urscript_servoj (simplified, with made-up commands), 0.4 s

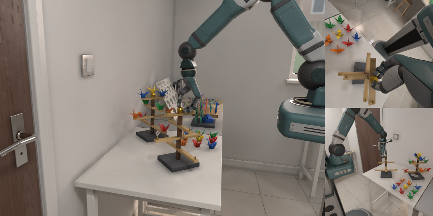R joints -7 26 109 51 169, 532 50 265, 49 17 -85, -82 -25 -52, 16, tips 15 31 124, 24 60 125, 6 63 126. Torso joints 715. Base. Camera 109 1005 506, 47 -85 -23, -87 -49 3
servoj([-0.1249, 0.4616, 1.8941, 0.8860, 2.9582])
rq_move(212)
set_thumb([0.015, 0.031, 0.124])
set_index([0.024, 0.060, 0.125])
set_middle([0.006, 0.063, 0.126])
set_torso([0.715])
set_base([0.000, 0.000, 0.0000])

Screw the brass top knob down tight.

servoj([-0.1261, 0.4641, 1.8904, 0.8874, 2.9594])
rq_move(207)
set_thumb([0.015, 0.029, 0.124])
set_index([0.024, 0.063, 0.125])
set_middle([0.006, 0.065, 0.126])
set_base([0.000, 0.000, 0.0002])
